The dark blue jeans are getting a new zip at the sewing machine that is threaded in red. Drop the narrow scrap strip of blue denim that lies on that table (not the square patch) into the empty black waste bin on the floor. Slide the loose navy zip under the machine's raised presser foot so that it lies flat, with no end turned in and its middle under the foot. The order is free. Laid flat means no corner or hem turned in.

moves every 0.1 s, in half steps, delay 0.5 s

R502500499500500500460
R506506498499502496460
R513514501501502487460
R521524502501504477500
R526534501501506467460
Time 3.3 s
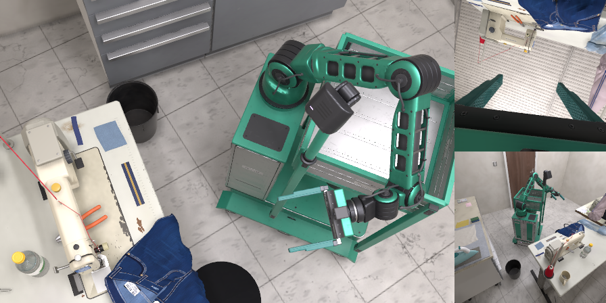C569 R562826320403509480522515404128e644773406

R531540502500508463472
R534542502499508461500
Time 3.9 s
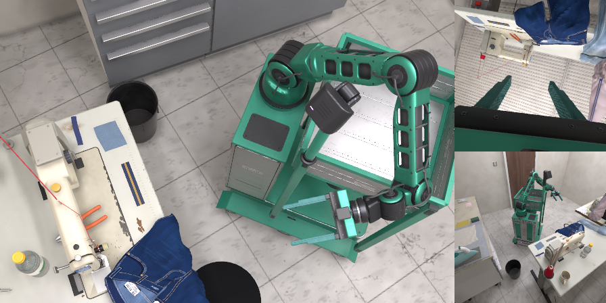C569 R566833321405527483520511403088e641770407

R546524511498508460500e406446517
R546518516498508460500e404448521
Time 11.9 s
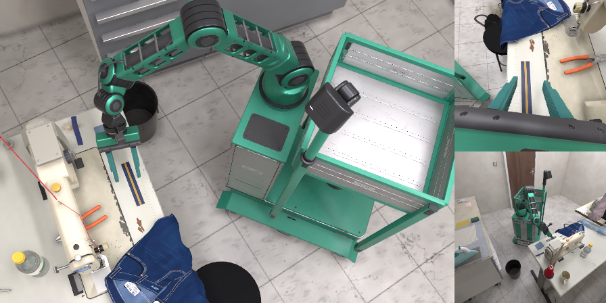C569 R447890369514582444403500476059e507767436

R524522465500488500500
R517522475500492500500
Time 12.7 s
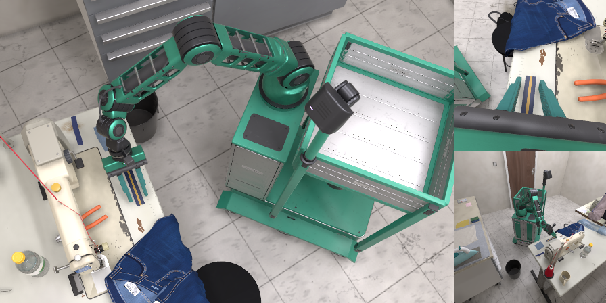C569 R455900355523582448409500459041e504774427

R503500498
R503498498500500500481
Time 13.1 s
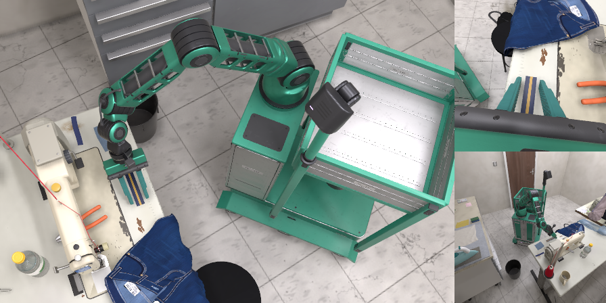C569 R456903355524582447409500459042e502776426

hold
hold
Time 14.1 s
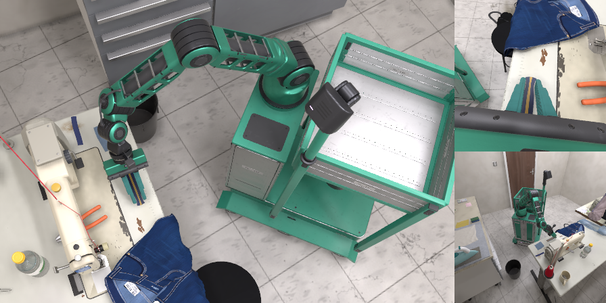C569 R456903354524582447409500459023e502776426

R502498499
hold
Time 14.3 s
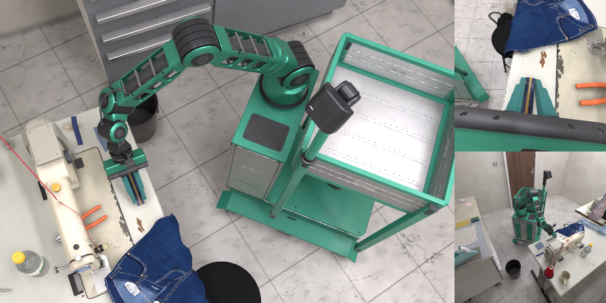C569 R456901354524582447409500459023e503775426

hold
hold
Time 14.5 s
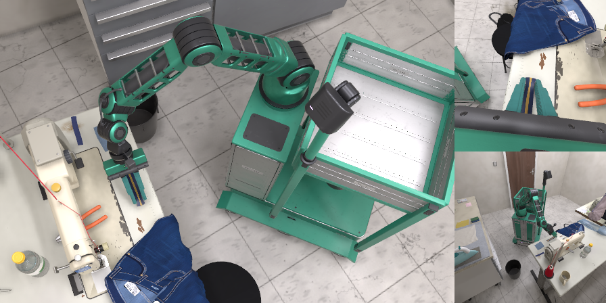C569 R457899353524582447409500459023e504774426

R495498496501508502500
R486498491501516502500
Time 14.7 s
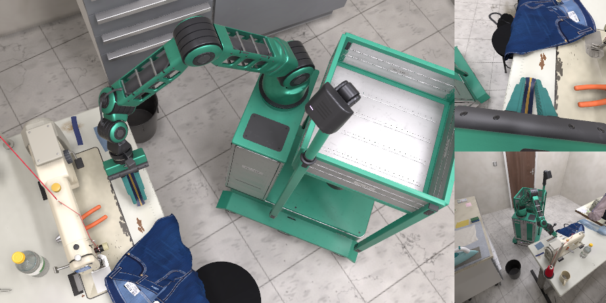C569 R457899353524582447409500459023e504774426

R478498487500524500500
R469500485500532500500
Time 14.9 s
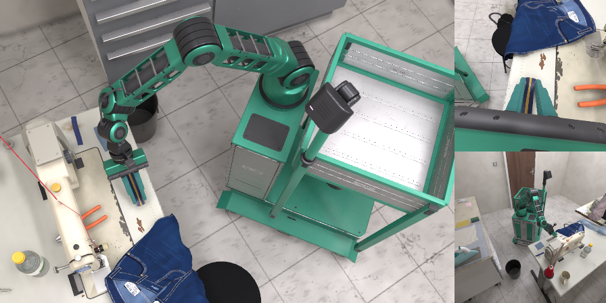C569 R457899353524582447409500459023e504774426

R465498483500536500500
R465496479500538500500
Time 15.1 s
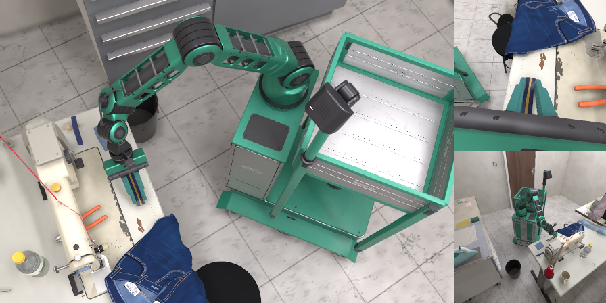C569 R456899353523582447409500459023e504774426

R464498474498540501500
R467498469498540501500
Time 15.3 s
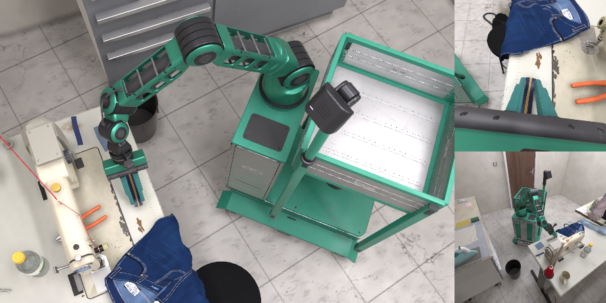C569 R454899352519582446406500466023e505773426

R472498459498538501500
R473498443497536502500e498516467
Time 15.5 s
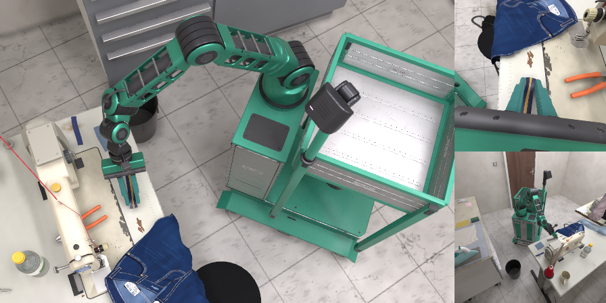C569 R451899350513582444402500478023e505772426

R471504424494530502500e488532457
R470510405494522502500
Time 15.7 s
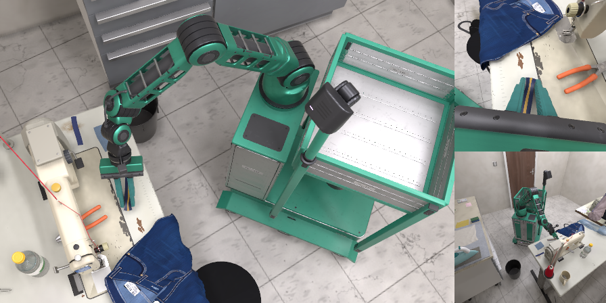C569 R446899348505582443400501493023e507772425

R472510404495516504500
R475504409494512505500
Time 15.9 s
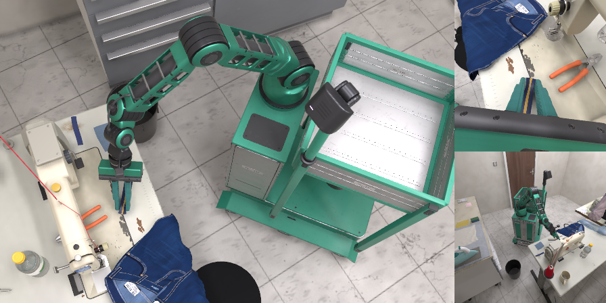C569 R443899345496581442400501507023e508771424

R483502430495510504500
R488502454497506502510
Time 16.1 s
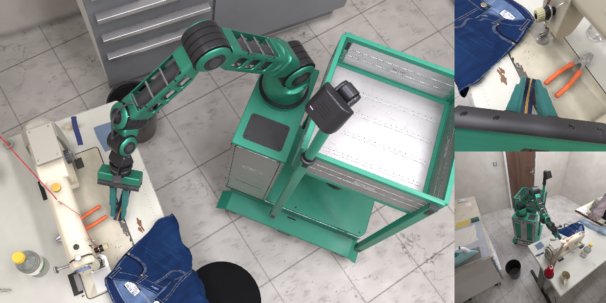C569 R439899338489580442402501520023e510771421

R495496474497502502500
hold
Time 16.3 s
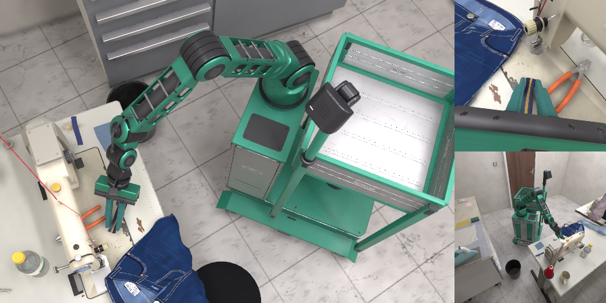C569 R436901328484579441404501527023e509774415

hold
R504498502
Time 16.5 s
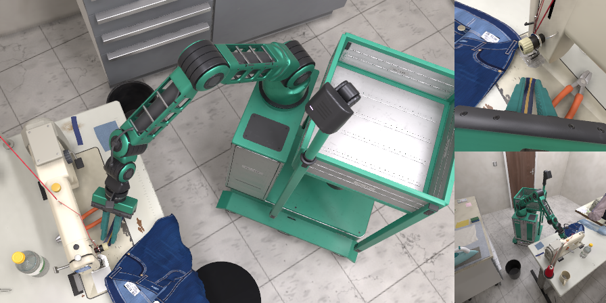C569 R433901318481578440405500531023e508778411

R507488512
R511478529500502500467
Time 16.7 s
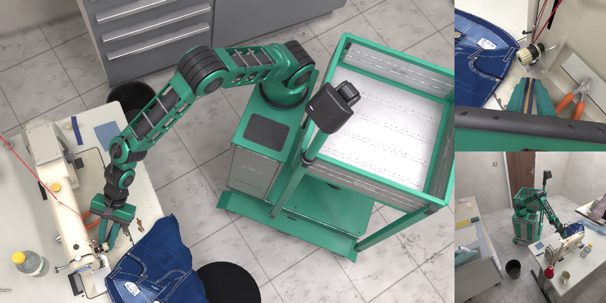C569 R432901314480577440405500532023e508780408

R519480553500508500500
R526488573498516501500
